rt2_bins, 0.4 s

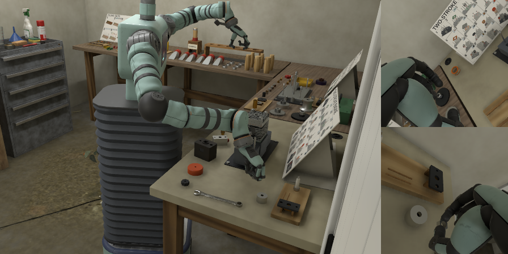R 437 -484 77, 1 0 -100, 58 -81 1, 3, tips 15 27 90, 15 49 91, 6 38 53. L 418 219 365, 0 0 -100, -91 42 0, 25, tips 14 -14 91, 13 -65 92, 5 -37 62. Base. Camera 257 -1465 694, -3 91 -41, 100 5 3

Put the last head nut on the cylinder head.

0 128 175 150 127 128 185 255 128 128 128 128 128 128 128 128 128 128 128 128 128 128 128 175 128 128 128 128 128 128 128 128 128 128 128 128
